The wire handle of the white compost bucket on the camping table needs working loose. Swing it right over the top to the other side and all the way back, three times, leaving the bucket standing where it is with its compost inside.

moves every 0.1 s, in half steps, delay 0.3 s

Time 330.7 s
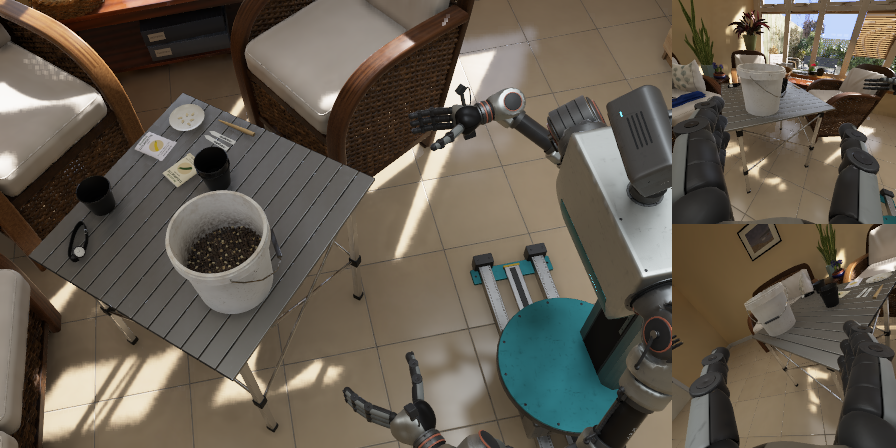C557 R536850541406507467472539588126t500425645i523574647m500574647r477574647e654889529 L500839373447507585585500553126t500576645i523426647m500426647r477426647e602881334

hold
B500500497
B500500490
B500500480
B500501470
B500501460
B500501452
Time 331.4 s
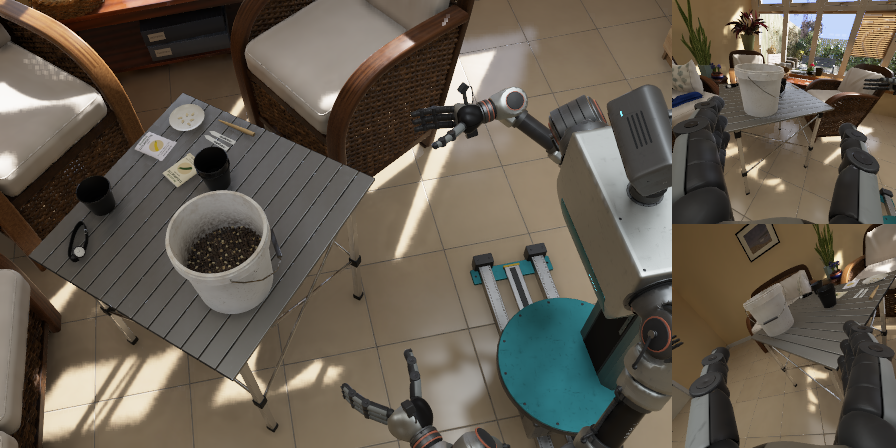C557 R539850545405507470475539589126t500425645i523574647m500574647r477574647e657889529 L498839378450507586586500550126t500576645i523426647m500426647r477426647e599881335

B500501445
B500501438
B500501432
B500501428
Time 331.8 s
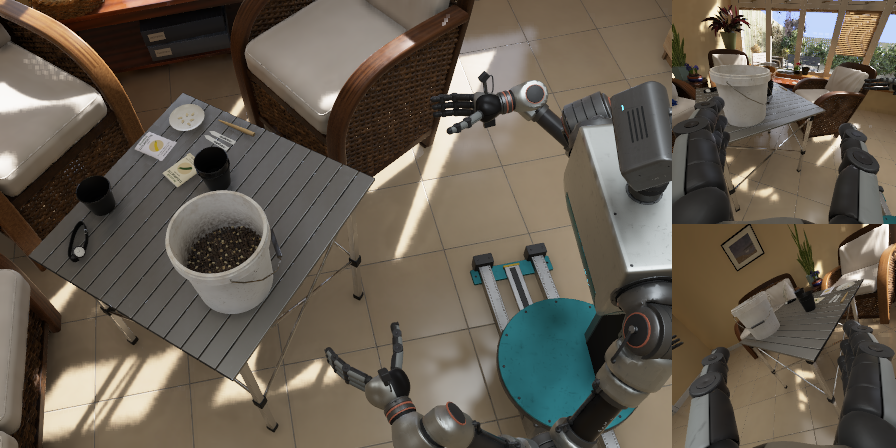C557 R554850559401507484488539591126t500425645i523574647m500574647r477574647e669889526 L490839399463507593593500537126t500576645i523426647m500426647r477426647e583881343

B499501425
B499501422
B500502422
B499502423
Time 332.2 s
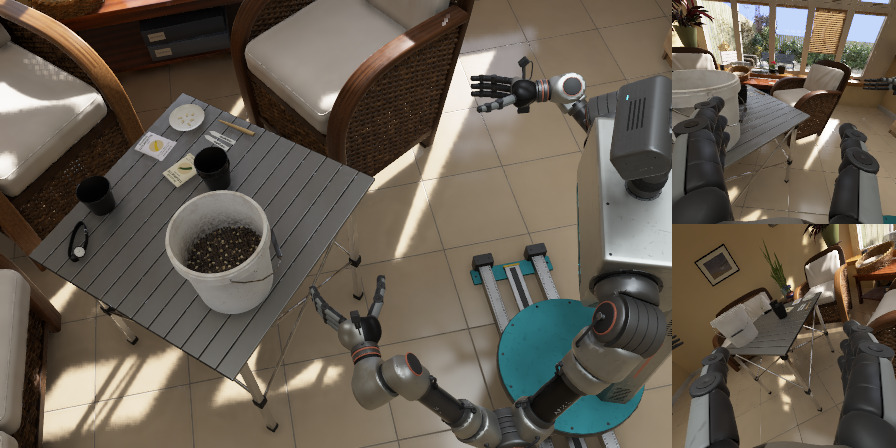C557 R586850577401507510512539591126t500425645i523574647m500574647r477574647e686889518 L483839439487507599599500513126t500576645i523426647m500426647r477426647e563881358

B499501425
B500501429
B499501433
B499501439
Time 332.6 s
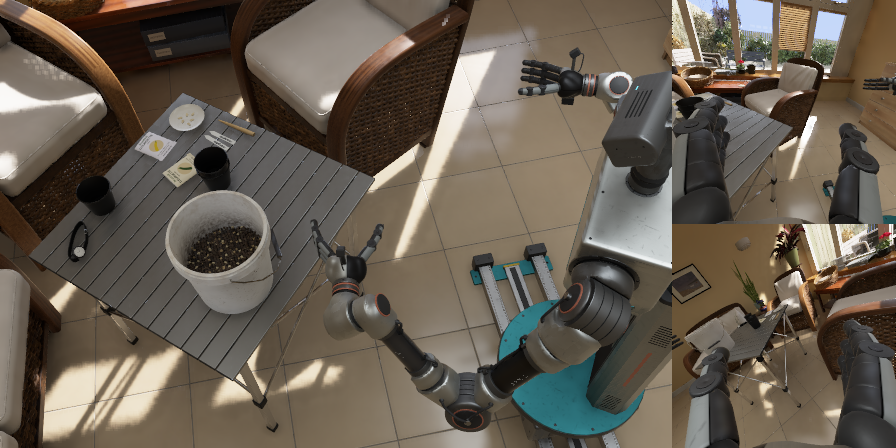C557 R619850586406507533533539586126t500425645i523574647m500574647r477574647e702889505 L486839476511507599599500489126t500576645i523426647m500426647r477426647e544881380

B500501446
B500500454
B499500462
B499500471
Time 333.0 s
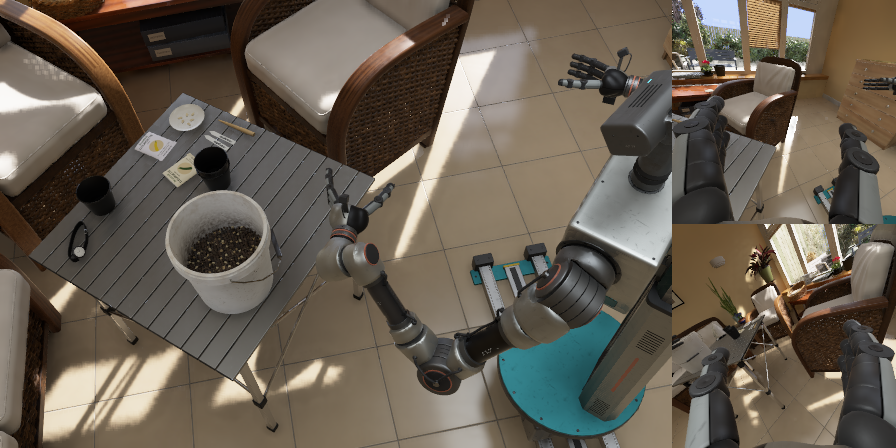C557 R642850588412507548546539579126t500425645i523574647m500574647r477574647e713889492 L494839501527507596596500473126t500576645i523426647m500426647r477426647e534881399

B500500481
B500500491
hold
hold
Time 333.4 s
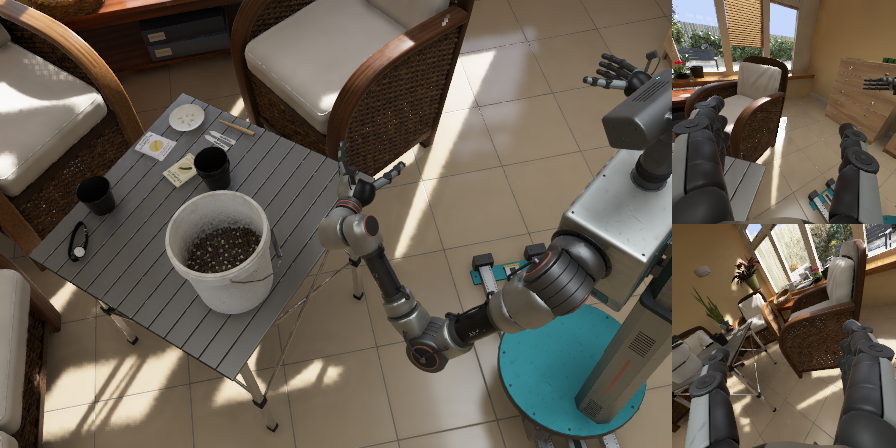C557 R656850588417507556554539575126t500425645i523574647m500574647r477574647e717889486 L500838515536507593593500464126t500576645i523426647m500426647r477426647e530881410

hold
hold
L491504491495498508500t500499500i500501500m500501500r500501500
L480510478492494517500t500493500i500507500m500507500r500507500
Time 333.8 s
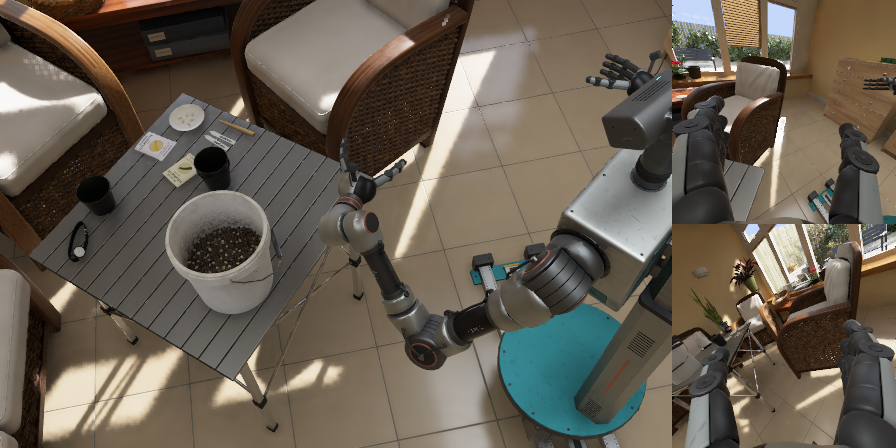C557 R657850588418507556554539575126t500425645i523574647m500574647r477574647e717889485 L500839515536507593593500464126t500576645i523426647m500426647r477426647e530881410

L464518458485490533500t500488500i500512500m500512500r500512500
L451524441477486546500t500489500i500512500m500512500r500512500
L447526429473484552500t500490500i500511500m500511500r500511500
L445528420471482555500t500493500i500511500m500511500r500511500
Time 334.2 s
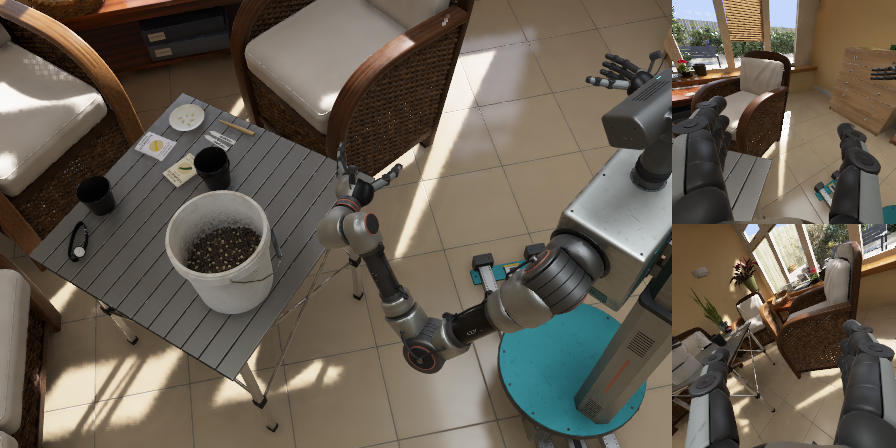C557 R657850588418507556554539575126t500425645i523574647m500574647r477574647e717889485 L496841511530518594594511467119t500570645i523433647m500433647r477433647e527879405

L446528416468482557500t500494500i500511500m500511500r500511500e491472425
L448526415467482555500t500494500i500511500m500511500r500511500e499476430
L452524415467482553500t500493500i500511500m500511500r500511500
L454526417467484555500t500492499i500511500m500511500r500511500
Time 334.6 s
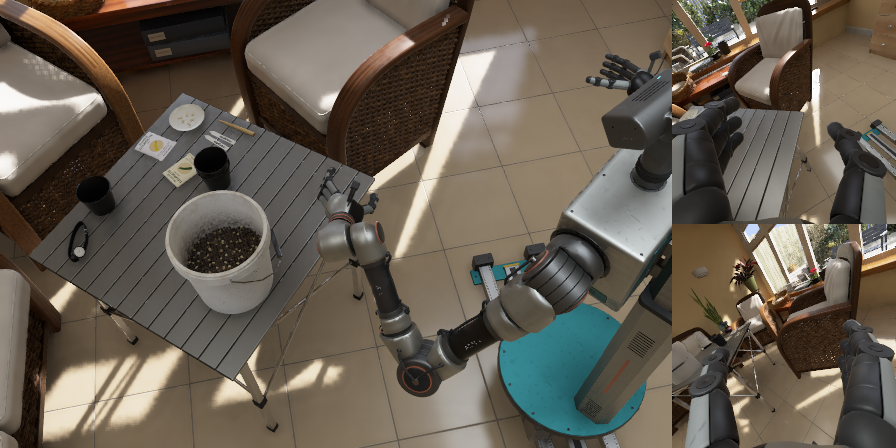C557 R657850588418507556554539575126t500425645i523574647m500574647r477574647e717889485 L483848493504546589586543473096t500560646i523446647m500446647r477446647e524873388

L454526419467484555500t500491499i500512500m500512500r500512500
L455524423467484555500t500490500i500512500m500512500r500512500
L457524428467484553500t500490500i500512500m500512500r500512500
L456526433467484553500t500490500i500506500m500506500r500506500
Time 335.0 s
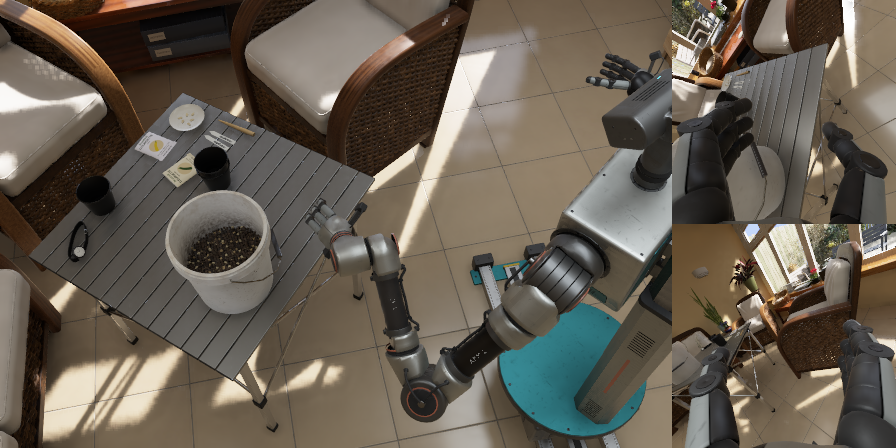C557 R657850588418507556554539575126t500425645i523574647m500574647r477574647e717889485 L471854474471561573566569469075t500552645i523459647m500459647r477459647e526868372

L455526441465484553500t500490500i500506500m500506500r500506500
L457526448467486553500t500489500i500504500m500504500r500504500
L458526458469488549500t500488500
L461524466472488545500t500497499i500503499m500503499r500503499
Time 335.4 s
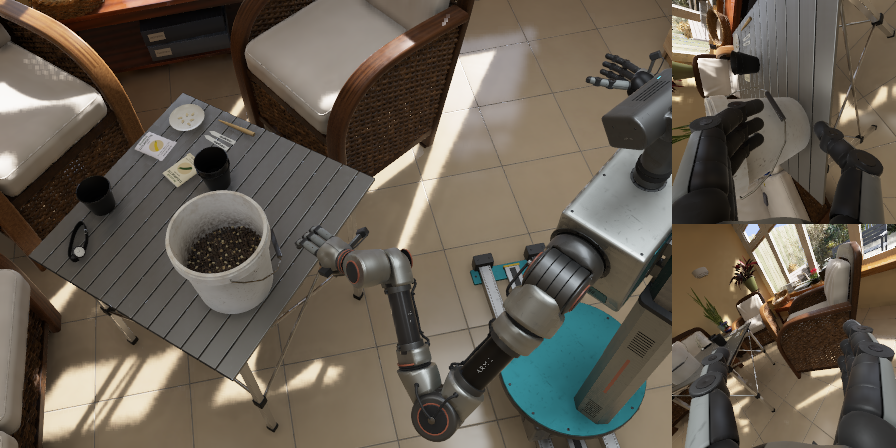C557 R657850588418507556554539575126t500425645i523574647m500574647r477574647e717889485 L461859458438559552539581455055t500542645i523469647m500469647r477469647e531867362

L466520477476490540500t500491498i500506499m500506499r500506499
L473518485481492530500t500496500i500501500m500501500r500501500
L481514492486494521500t500494499i500502500m500502500r500502500
L488508497493496511500t500498500i500497500m500497500r500497500
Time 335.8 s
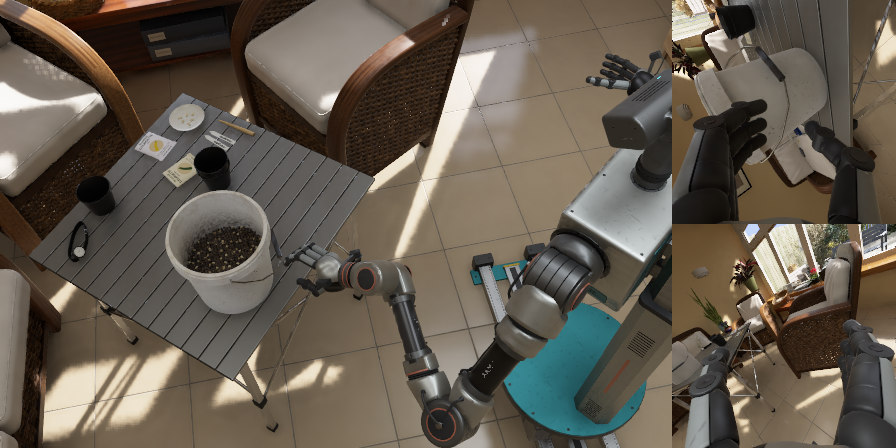C557 R657850588418507556554539575126t500425645i523574647m500574647r477574647e717889485 L452863450417543536515579440042t500533645i523474646m500474646r477474646e537870361

L496504500497498506500t500499500i500498500m500498500r500498500
hold
hold
hold
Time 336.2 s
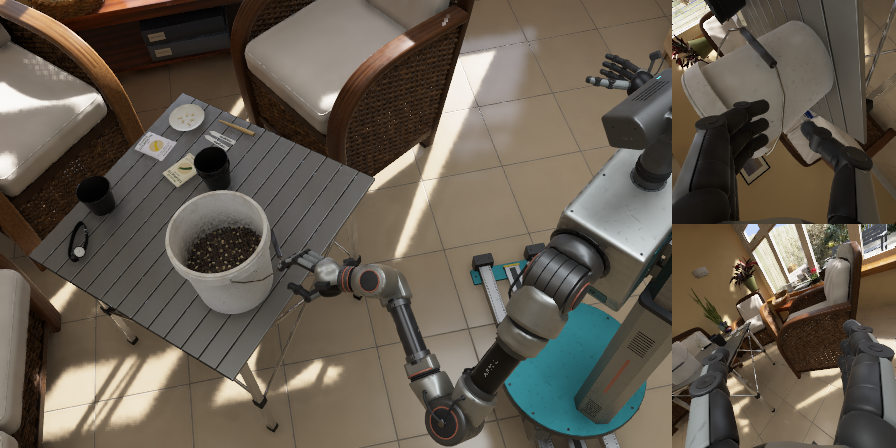C557 R657850588418507556554539575126t500425645i523574647m500574647r477574647e717889485 L449865449412536530508575435038t500529644i523473646m500473646r477473646e539872362

L494502501t500495500i500505500m500505500r500505500
L488506503t500490500
L483508504
L481508506t500496500i500505500m500505500r500505500
L477508510t500496500i500504500m500504500r500504500
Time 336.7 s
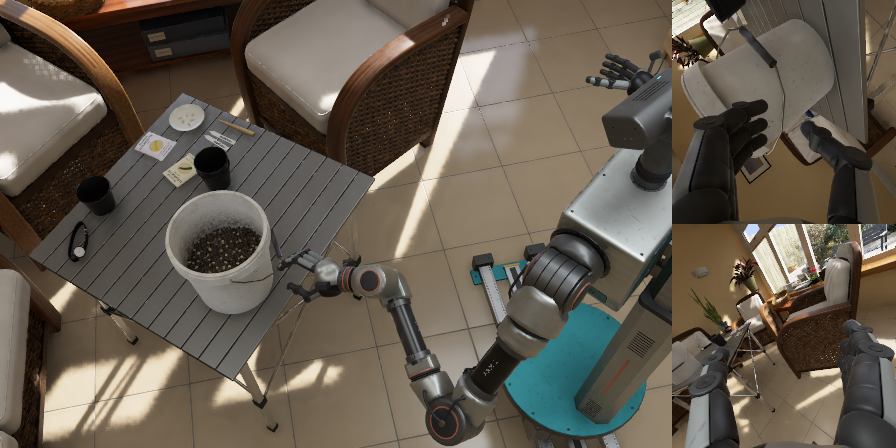C557 R657850588418507556554539575126t500425645i523574647m500574647r477574647e717889485 L448865449412536530508575435035t500527644i523475646m500475646r477475646e538873363

L473512509t500496500i500505500m500505500r500505500
L469514509i500505500m500505500r500505500
L469512511t500496500i500505500m500505500r500504500
L477510508t500496500i500505500m500505500r500505500
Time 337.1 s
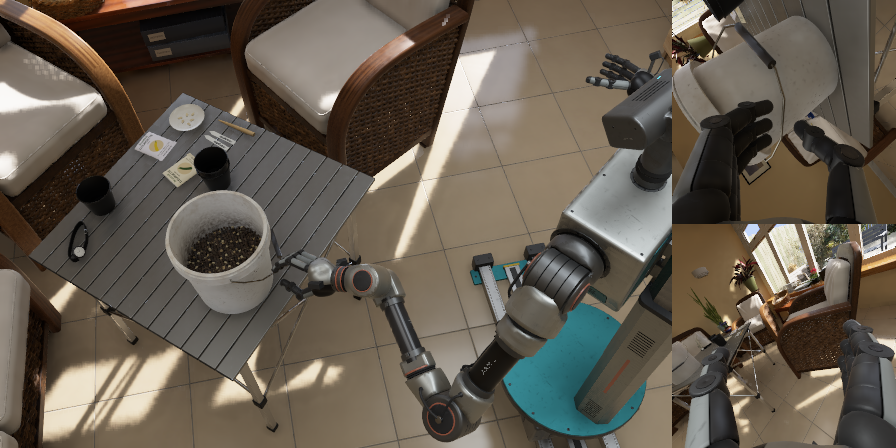C557 R657850588418507556554539575126t500425645i523574647m500574647r477574647e717889485 L442867451412536530508575435021t500519644i523481646m500481646r477481646e536873366

L485506505i500505500m500505500r500505500
L494502503t500496500i500505500m500505500r500505500
Lt500501500i500499500m500499500r500499500
L500500500t500497499i500501499m500501499r500501499
